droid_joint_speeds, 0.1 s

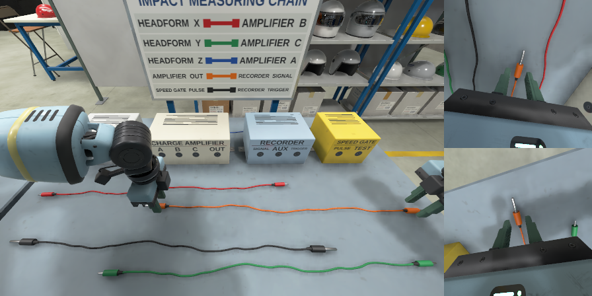R joints 54 71 -18 99 74 -99 106, 450 -515 32, 1 0 -100, -100 2 -1, 31. L joints 128 39 -110 113 90 -74 161, 463 170 31, 0 0 -100, 100 -2 0, 31. Torso joints 364. Base. Head 0 44. Camera 212 0 469, 73 0 -69, 0 -100 0

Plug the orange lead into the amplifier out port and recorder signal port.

[-0.08, -0.05, -0.04, -0.05, -0.07, 0.12, -0.03, 0.72, -0.12, -0.04, -0.04, -0.06, -0.12, 0.08, 0.02, 0.72, 0.000, 0.000, 0.000, 0.00, 0.00, 0.00]
